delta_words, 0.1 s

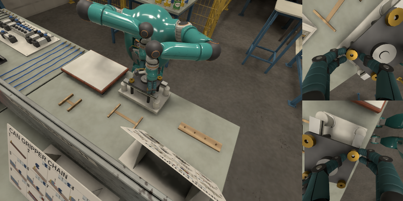R 3 610 711, -2 100 0, 16 0 99, 29, tips 0 -24 145, 12 22 146, -12 23 146. L 44 608 560, 0 100 0, -20 0 98, 29, tips 0 24 145, 12 -24 146, -12 -22 146. Base. Camera 765, 7 79 61, 100 -8 0

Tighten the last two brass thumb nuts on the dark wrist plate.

R right 1 down 2 near 1 ccw 21 open 3t500499500i500502501m500502501 L down 1 ccw 21 open 2t500501501i500499500m500498500 B500500500
